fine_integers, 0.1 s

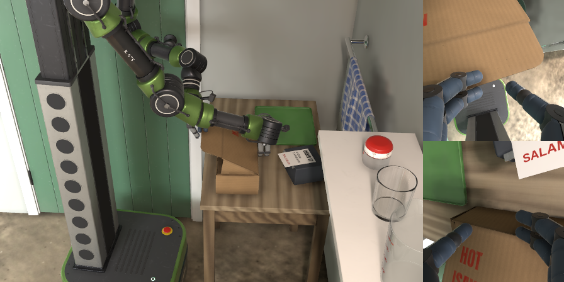R 544 44 107, -5 42 -91, 19 -89 -42, 54, tips 0 -36 145, 12 36 147, -12 35 147. L 333 -29 191, 26 -22 -94, -25 -95 16, 29, tips 0 24 145, 12 -22 146, -12 -21 146. Base. Camera 608 -1560 1357, -12 78 -61, 99 15 0
54390,4362,10685,-26899,-2668,87,5443,0,-3582,14494,1152,3601,14691,-1151,3541,14689,33298,-2905,19075,28945,-3378,4241,2851,0,2408,14545,1152,-2208,14624,-1151,-2097,14610,0,0,0

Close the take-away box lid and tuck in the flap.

54180,4338,10420,-26890,-2610,149,5490,0,-3550,14491,1152,3642,14620,-1151,3514,14729,33318,-2897,17784,28807,-3770,6376,3107,0,2415,14541,1152,-2308,14724,-1151,-2538,14733,-7,-10,0
